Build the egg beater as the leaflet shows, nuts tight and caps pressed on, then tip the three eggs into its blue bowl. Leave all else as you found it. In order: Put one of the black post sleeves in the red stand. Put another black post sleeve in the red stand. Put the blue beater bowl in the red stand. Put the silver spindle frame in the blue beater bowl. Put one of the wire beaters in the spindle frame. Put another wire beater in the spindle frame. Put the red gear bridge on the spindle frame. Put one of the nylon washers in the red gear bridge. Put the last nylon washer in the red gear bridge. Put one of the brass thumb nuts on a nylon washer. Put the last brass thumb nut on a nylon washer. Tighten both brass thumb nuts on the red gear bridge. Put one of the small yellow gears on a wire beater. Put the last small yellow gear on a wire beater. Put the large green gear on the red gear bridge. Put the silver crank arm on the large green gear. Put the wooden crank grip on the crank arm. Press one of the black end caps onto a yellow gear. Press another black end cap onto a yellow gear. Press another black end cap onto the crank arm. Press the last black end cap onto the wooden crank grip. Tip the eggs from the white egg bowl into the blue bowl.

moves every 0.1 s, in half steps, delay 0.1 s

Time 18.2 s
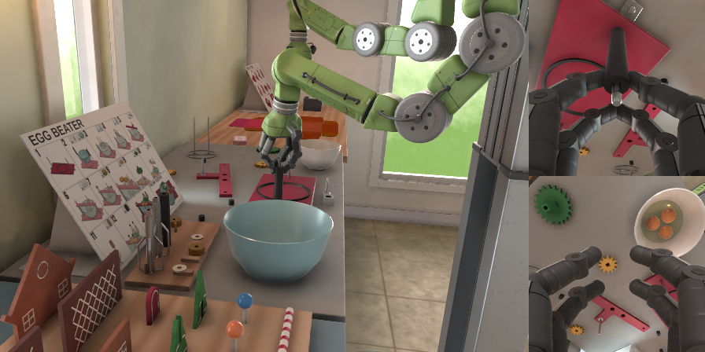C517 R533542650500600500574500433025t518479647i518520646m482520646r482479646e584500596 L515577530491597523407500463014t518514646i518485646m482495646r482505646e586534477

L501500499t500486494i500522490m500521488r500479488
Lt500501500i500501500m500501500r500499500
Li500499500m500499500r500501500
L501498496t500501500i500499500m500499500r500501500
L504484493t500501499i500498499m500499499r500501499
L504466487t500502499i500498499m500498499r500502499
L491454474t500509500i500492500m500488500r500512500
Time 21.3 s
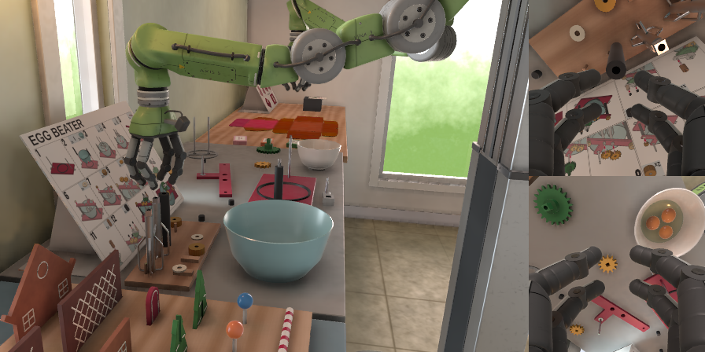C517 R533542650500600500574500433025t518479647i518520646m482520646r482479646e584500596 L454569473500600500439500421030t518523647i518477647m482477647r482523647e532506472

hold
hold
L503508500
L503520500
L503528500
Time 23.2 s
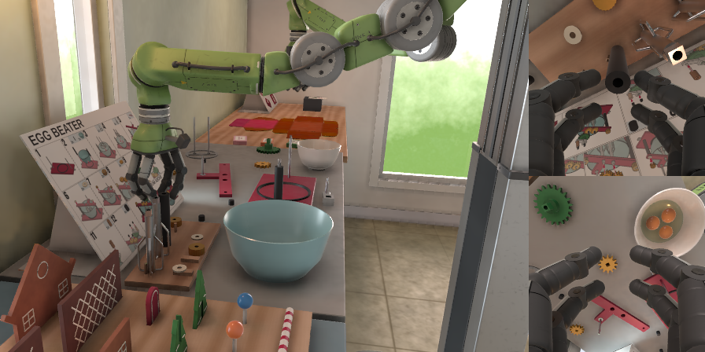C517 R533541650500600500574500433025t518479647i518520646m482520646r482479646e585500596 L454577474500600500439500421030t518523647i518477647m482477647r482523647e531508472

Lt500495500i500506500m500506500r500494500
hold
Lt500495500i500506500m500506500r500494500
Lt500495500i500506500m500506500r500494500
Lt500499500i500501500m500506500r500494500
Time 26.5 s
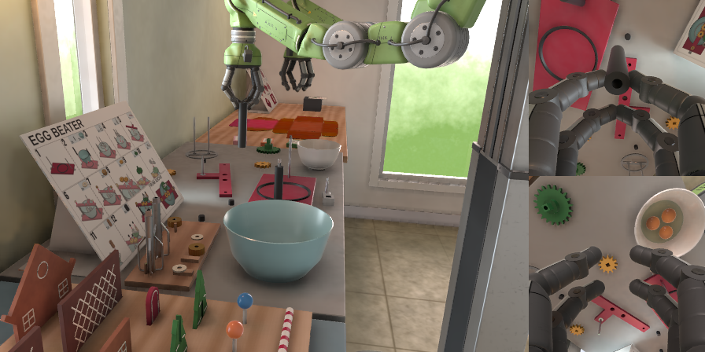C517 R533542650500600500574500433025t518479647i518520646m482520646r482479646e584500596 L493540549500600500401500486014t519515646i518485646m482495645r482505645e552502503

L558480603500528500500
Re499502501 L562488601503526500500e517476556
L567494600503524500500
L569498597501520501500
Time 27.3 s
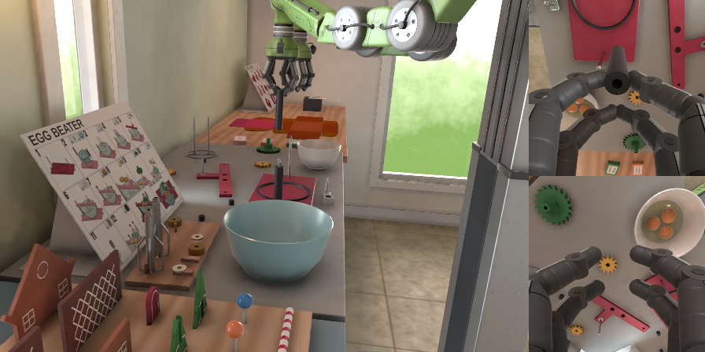C517 R533542650500600500574500433025t518479647i518520646m482520646r482479646e584500596 L520538592500600499401500514014t519515646i518485646m482495645r482505645e560493527

L547514553
L530510529
L513504509
hold
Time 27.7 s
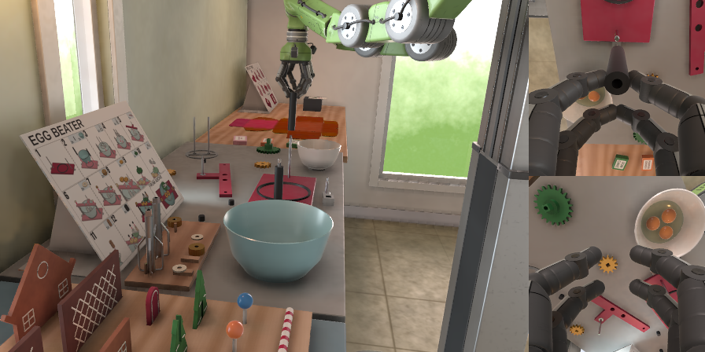C517 R533542650500600500574500433025t518479647i518520646m482520646r482479646e584500596 L528541603500600500401500514014t519515646i518485646m482495645r482505645e564492535

hold
hold
hold
hold
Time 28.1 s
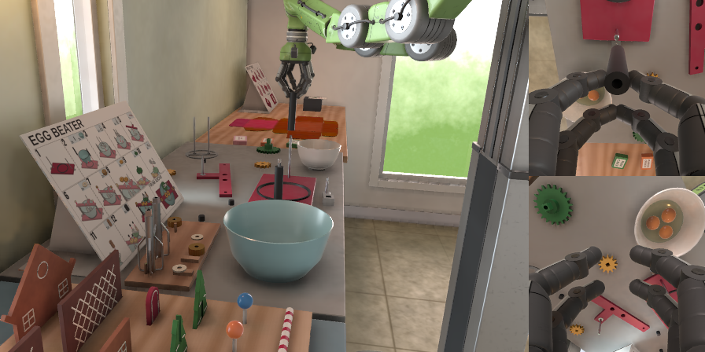C517 R533542650500600500574500433025t518479647i518520646m482520646r482479646e584500596 L528541602500600500401500514014t519515646i518485646m482495645r482505645e564492535

L501498496
hold
hold
hold
L502500486
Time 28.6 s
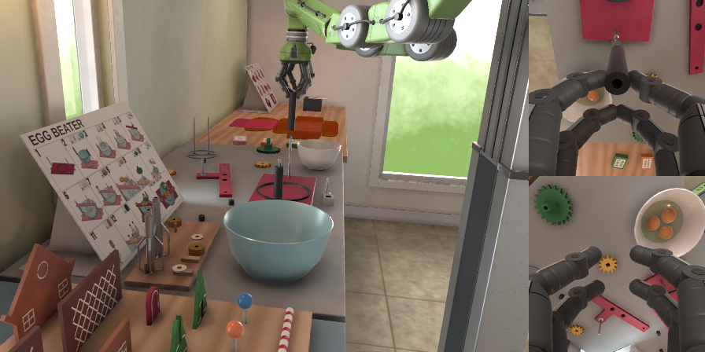C517 R533542650500600500574500433025t518479647i518520646m482520646r482479646e584500596 L528541602500600500401500514014t519515646i518485646m482495645r482505645e564492534

L502502477
L500504473
L500504476
L502506486
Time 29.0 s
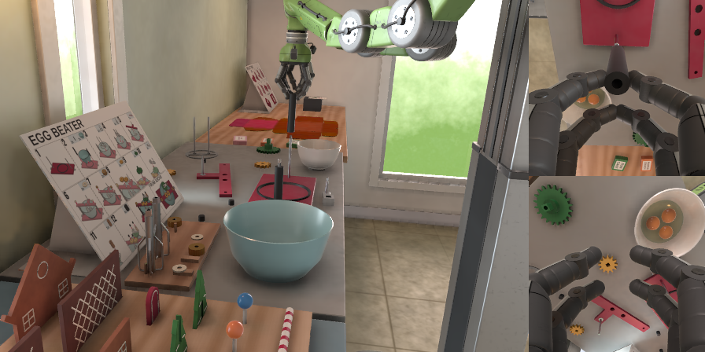C517 R533542650500600500574500433025t518479647i518520646m482520646r482479646e584500596 L528542598500600501401500514014t519515646i518485646m482495645r482505645e564495532

L503508494
L503510497
L503510497
L503508497
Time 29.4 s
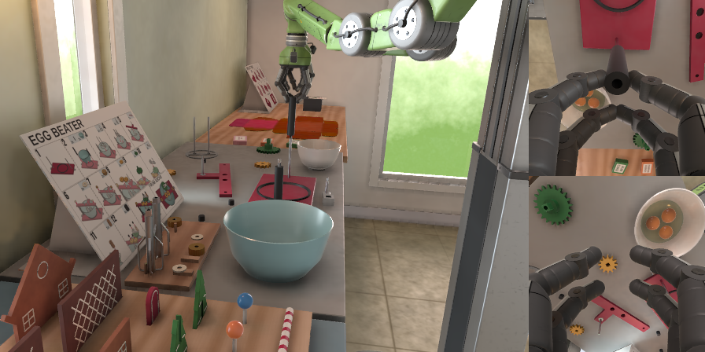C517 R533542650500600500574500433025t518479647i518520646m482520646r482479646e584500596 L528544598500600500401500514014t519515646i518485646m482495645r482505645e565497531

L503506497
hold
Li501541474
hold
Li501541474
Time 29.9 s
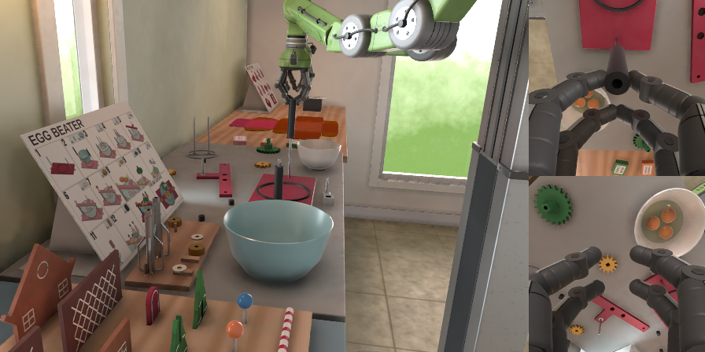C517 R533542650500600500574500433025t518479647i518520646m482520646r482479646e584500596 L528545598500600500401500514014t519515646i518485646m482495645r482505645e565498531

L503502497i501541474
L501512496i501540474
L501524496i501540474
L501540496i501541474
L503564494500500497500i501540476
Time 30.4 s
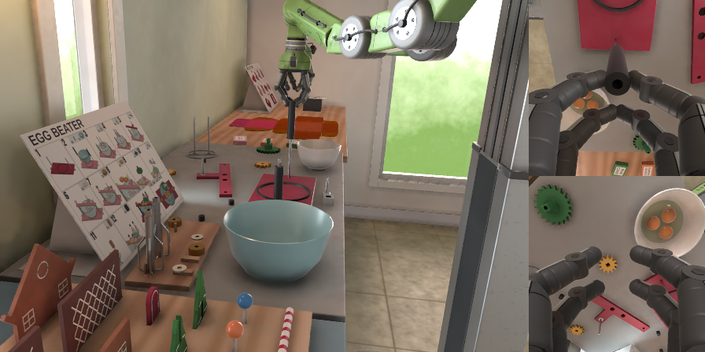C517 R533541650500600500574500433025t518479647i518520646m482520646r482479646e584500596 L527547598499600501401499514014t519515646i518485645m482495645r482505645e565498531

L500570497i501540475
L500574497i501540475
L503574497i501540475
L503568497i501540475
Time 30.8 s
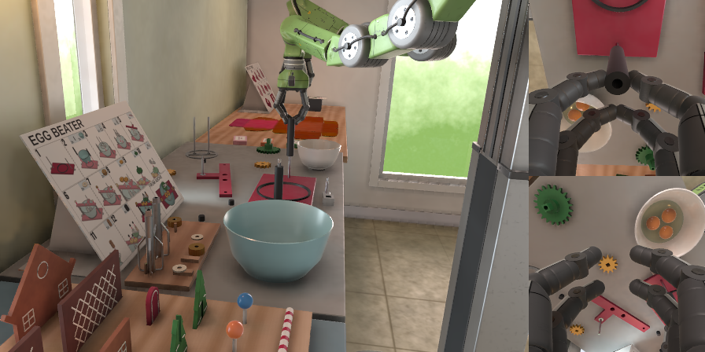C517 R533542650500600500574500433025t518479647i518520646m482520646r482479646e584500596 L527562597501600500401501514014t519515646i518485646m482495645r482505645e565504530

L503558497i501540475
L501546496i501540475
L501532496i502540475
L501518496i502540475
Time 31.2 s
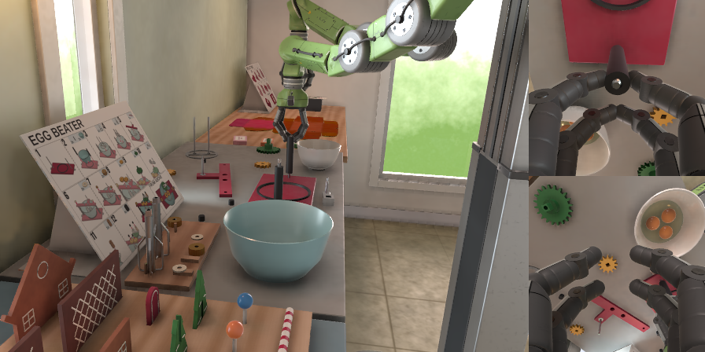C517 R533542650500600500574500433025t518479647i518520646m482520646r482479646e584500596 L527575597501600500401501514014t519515646i518485646m482495645r482505645e565506530

Li502540475
L501500496i502540475
Li502540475
Li502540475
Lt500478490i501532483m500528482r500472482
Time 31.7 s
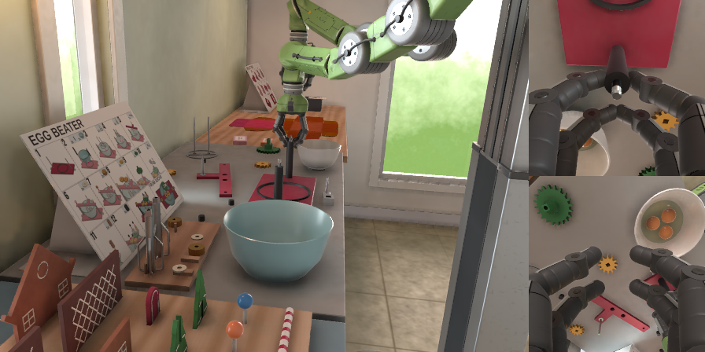C517 R533542650500600500574500433025t518479647i518520646m482520646r482479646e584500596 L527577597501600501401501514014t519515646i518485646m482495645r482505645e565507529

L501500499t500492497i501512496m500510495r500490495
Lt500501500i500500501m500499500r500501500
Lt500501500i500499500
L501496496t500502500i500499500m500499500r500501500
L501482496t500502500i500499499m500499500r500501500
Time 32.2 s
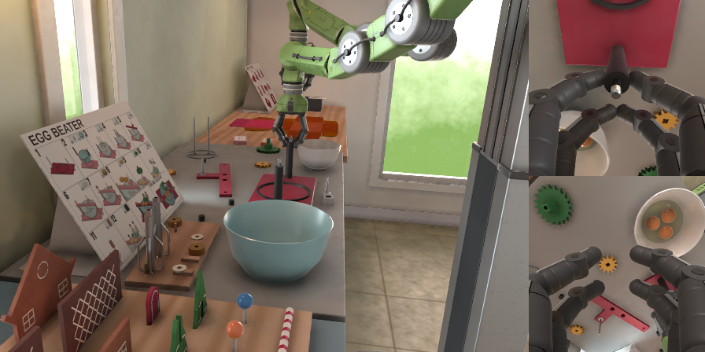C517 R533542650500600500574500433025t518479647i518520646m482520646r482479646e584500596 L527577597501600501401501514019t519517646i518482647m482493645r482507645e565507530

R501500493 L501466493t500505500i500495499m500493500r500507500
R497508473 L502464477500496500500t500506500i500493499m500487500r500513500
R491516449 L497470455499490499500t500504500m500487501r500513501
R484524422 L494470422499484499500t500501500i500499500
